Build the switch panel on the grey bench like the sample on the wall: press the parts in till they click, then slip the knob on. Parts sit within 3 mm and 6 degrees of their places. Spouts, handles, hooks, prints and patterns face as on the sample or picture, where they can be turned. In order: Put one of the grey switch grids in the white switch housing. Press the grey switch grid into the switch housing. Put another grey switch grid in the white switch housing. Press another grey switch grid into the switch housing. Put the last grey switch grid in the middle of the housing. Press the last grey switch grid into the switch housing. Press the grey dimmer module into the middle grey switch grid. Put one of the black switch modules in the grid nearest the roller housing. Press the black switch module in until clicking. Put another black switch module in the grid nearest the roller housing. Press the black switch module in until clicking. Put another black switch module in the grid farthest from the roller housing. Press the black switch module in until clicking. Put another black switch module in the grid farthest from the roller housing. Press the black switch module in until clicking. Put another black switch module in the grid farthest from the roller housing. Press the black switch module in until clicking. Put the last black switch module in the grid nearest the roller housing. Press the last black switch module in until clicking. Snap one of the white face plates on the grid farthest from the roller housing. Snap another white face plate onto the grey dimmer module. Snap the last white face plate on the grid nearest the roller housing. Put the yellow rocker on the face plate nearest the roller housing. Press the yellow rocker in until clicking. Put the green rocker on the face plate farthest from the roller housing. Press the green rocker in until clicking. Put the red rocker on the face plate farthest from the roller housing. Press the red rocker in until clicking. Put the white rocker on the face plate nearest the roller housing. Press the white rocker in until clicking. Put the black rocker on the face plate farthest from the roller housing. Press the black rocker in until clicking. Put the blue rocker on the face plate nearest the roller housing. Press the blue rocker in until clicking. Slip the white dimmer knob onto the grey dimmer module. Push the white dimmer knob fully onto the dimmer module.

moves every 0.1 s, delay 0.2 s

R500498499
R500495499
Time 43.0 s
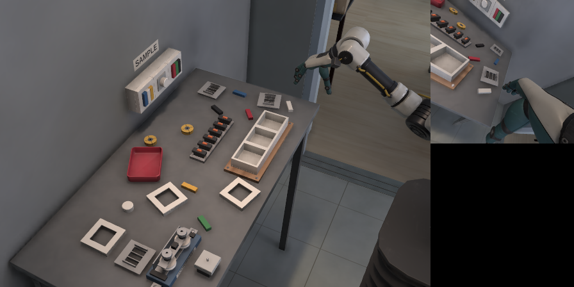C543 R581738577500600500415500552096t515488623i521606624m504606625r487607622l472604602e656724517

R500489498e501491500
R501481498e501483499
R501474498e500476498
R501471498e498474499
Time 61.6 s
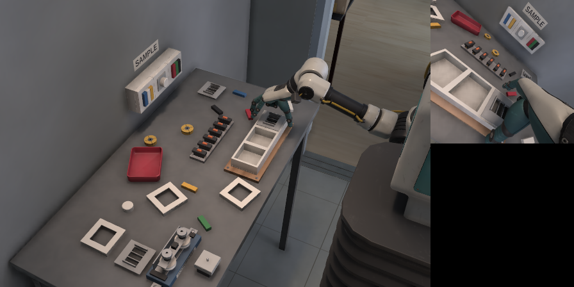C543 R543743539500600500407500536096t515485622i523608623m507615624r490540566l478539560e630716490

R484493472500485500500
R484496473500485500500
R485498476500486500500i500499500m500499500
R489501482500489500500
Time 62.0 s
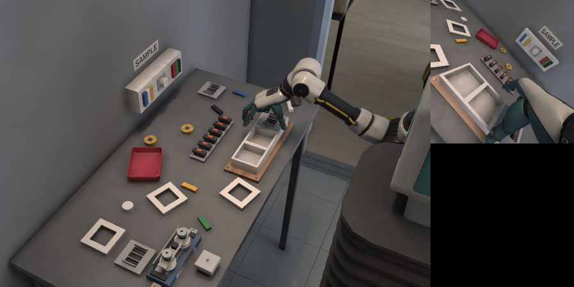C543 R536741528500600500401500515096t515487623i523607624m506607626r490540566l478539560e622718484

R492503488500493500500
R496502494
hold
hold
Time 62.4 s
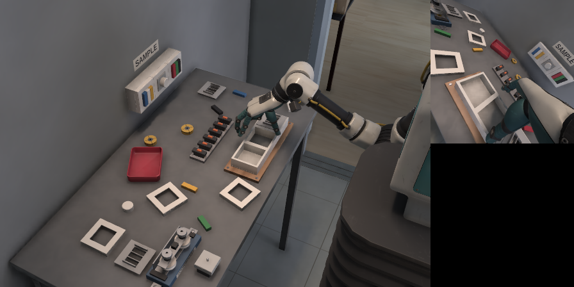C543 R532741522500600500400500502096t515488623i523602626m506606626r490540566l478539560e618719481

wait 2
B500500503
B501500512
B502499524
B503499537
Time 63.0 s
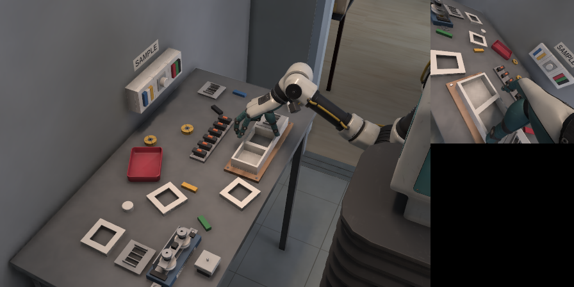C543 R532742521500600500400500501096t515488623i523601626m506606626r490540566l478539560e618719481

B504499548
B505499558
B505499566
B505499571
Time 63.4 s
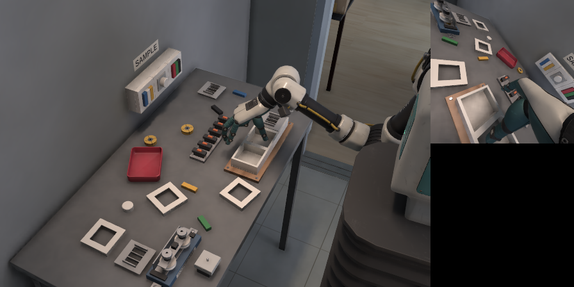C543 R521742513500600500400500491096t515488623i523601626m506606626r490540566l478539560e610719482

B506498574
B506498575
B506499574
B505499570
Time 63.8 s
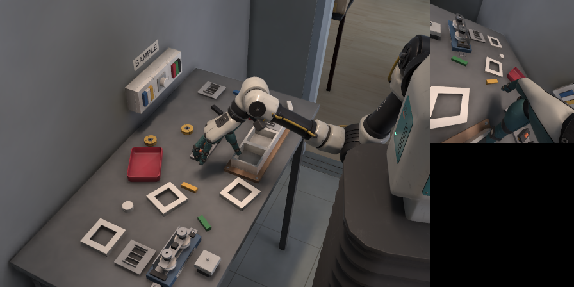C543 R497742490500600500406500467096t515488623i523601626m506606626r490540566l478539560e590719482

B505499565
B504499557
B504499548
B503499536
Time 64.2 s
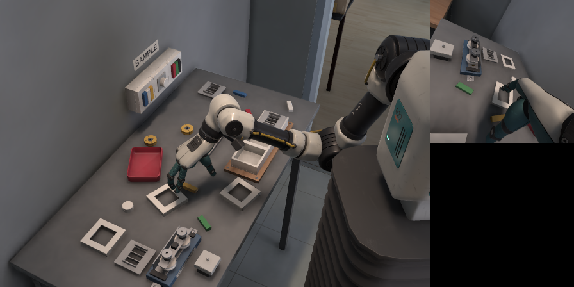C543 R484742470500600500413500450096t515488623i523601626m506606626r490540566l478539560e579719478

B502499523
B500500511
R502498499
hold
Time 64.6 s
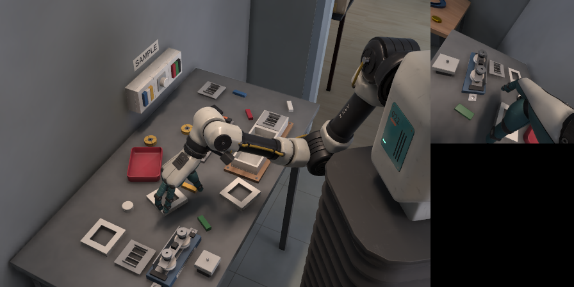C543 R477742456500600500420500441096t515488623i523601626m506606626r490540566l478539560e571719475

hold
hold
hold
R496496494500498500500
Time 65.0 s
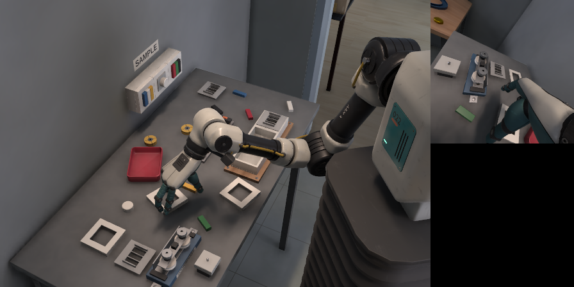C543 R478742455500600500420500440096t515488623i523601626m506606626r490540566l478539560e571719475

R491493488500495500500
R485494479500492500500
R480497474500490500500
R477500470500489500500
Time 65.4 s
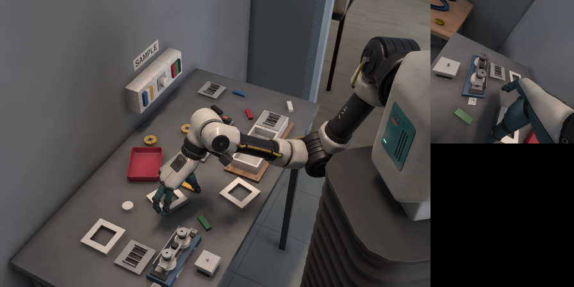C543 R476741453500600500422500438096t515488623i523601626m506606626r490540566l478539560e568718473

R476502469500489500500
R476504470500488500500
R477505470500488501500
R477507470500488501500
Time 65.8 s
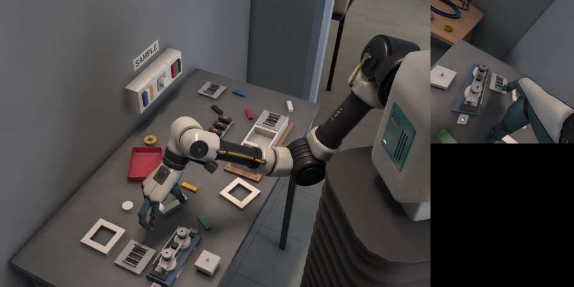C543 R467741441501600500432500427096t515488623i523601626m506606626r490540566l478539560e557714462

R477509470500489501500
R479510472500489500500
R482511475500491500500
R487511483500494501500
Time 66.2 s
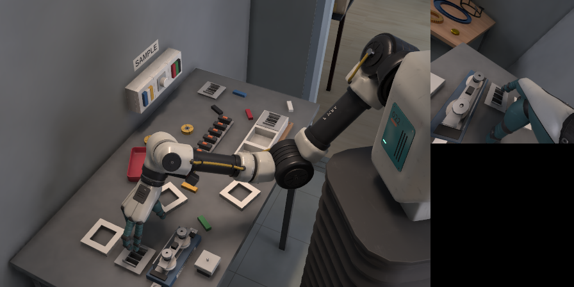C543 R456745430501600500446500416096t515488623i523601626m506606626r490540566l478539560e545707454

R493510490500496501500
R498506496
hold
hold
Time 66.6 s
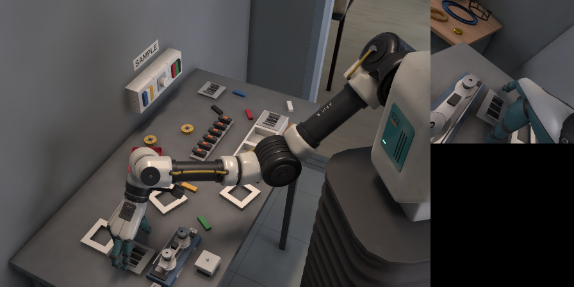C543 R450750422501600500455501411096t515488623i523601626m506606626r490540566l478539560e537699449

hold
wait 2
R502498500
hold
hold
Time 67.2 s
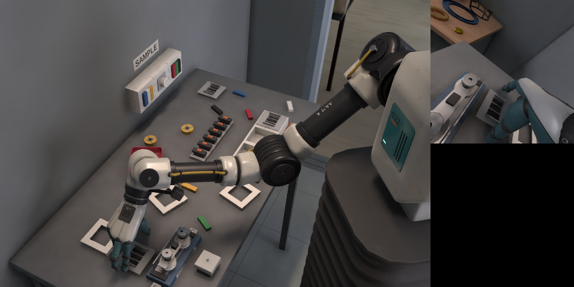C543 R450751422500600500455500411096t515488623i523601626m506606626r490540566l478539560e537699449

hold
R500504498
R499510497
R500512497
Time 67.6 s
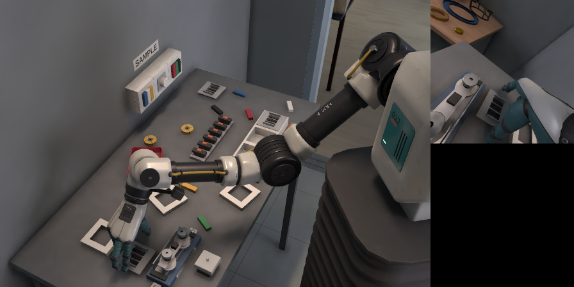C543 R450751422500600500455500411096t515488623i523601626m506606626r490540566l478539560e537699449

R501510498
R501506499
hold
hold
